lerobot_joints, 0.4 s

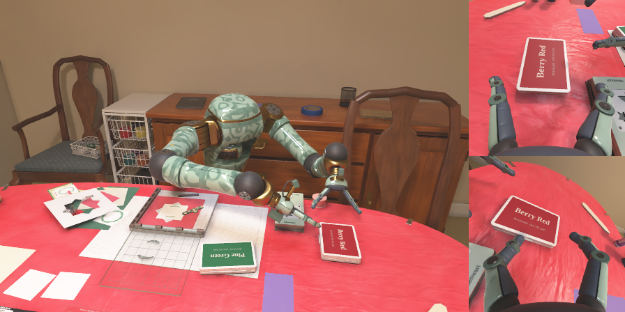R joints 111 50 -95 83 -65 32 -141, 611 -142 80, 62 62 -48, 78 -48 40, 52, tips 0 -32 97, 0 31 97. L joints 72 9 -32 86 -135 73 -93, 594 -31 61, 59 -59 -55, -71 -71 0, 83, tips 0 59 90, 0 -56 94. Torso joints 135. Camera 1035 -657 547, -75 52 -42, 57 82 -1
{"right_j1.pos": 111.3, "right_j2.pos": 50.3, "right_j3.pos": -94.8, "right_j4.pos": 82.9, "right_j5.pos": -64.9, "right_j6.pos": 31.8, "right_j7.pos": -141.4, "right_grip.pos": 62, "right_thumb_x.pos": 0.0, "right_thumb_y.pos": -31.8, "right_thumb_z.pos": 96.7, "right_index_x.pos": 0.0, "right_index_y.pos": 30.9, "right_index_z.pos": 96.7, "left_j1.pos": 72.3, "left_j2.pos": 8.7, "left_j3.pos": -32.1, "left_j4.pos": 86.0, "left_j5.pos": -134.8, "left_j6.pos": 72.7, "left_j7.pos": -92.7, "left_grip.pos": 100, "left_thumb_x.pos": 0.0, "left_thumb_y.pos": 59.5, "left_thumb_z.pos": 90.5, "left_index_x.pos": 0.0, "left_index_y.pos": -56.4, "left_index_z.pos": 93.9, "t1.pos": 135.3}

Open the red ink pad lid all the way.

{"right_j1.pos": 109.0, "right_j2.pos": 50.7, "right_j3.pos": -93.8, "right_j4.pos": 83.2, "right_j5.pos": -63.9, "right_j6.pos": 29.9, "right_j7.pos": -142.8, "right_grip.pos": 62, "right_thumb_x.pos": 0.0, "right_thumb_y.pos": -31.5, "right_thumb_z.pos": 96.7, "right_index_x.pos": 0.0, "right_index_y.pos": 31.2, "right_index_z.pos": 96.7, "left_j1.pos": 73.1, "left_j2.pos": 8.4, "left_j3.pos": -33.2, "left_j4.pos": 83.7, "left_j5.pos": -134.7, "left_j6.pos": 73.7, "left_j7.pos": -93.1, "left_grip.pos": 100, "left_thumb_x.pos": 0.0, "left_thumb_y.pos": 59.3, "left_thumb_z.pos": 90.5, "left_index_x.pos": 0.0, "left_index_y.pos": -59.4, "left_index_z.pos": 90.9, "t1.pos": 135.3}
